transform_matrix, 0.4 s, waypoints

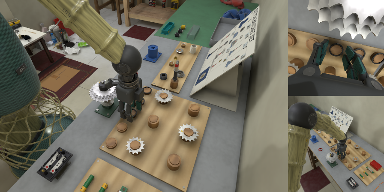R 727 -136 27, -1 0 -100, 39 92 0, 54. Camera 838 -535 546, -10 68 -73, 99 14 -1
matrix: -0.922 0.387 -0.011 0.727 0.387 0.922 0.004 -0.136 0.012 0.000 -1.000 0.027; gripper: 0.054

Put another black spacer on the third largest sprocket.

matrix: -0.922 0.387 -0.010 0.727 0.387 0.922 0.003 -0.137 0.010 -0.001 -1.000 0.026; gripper: 0.028
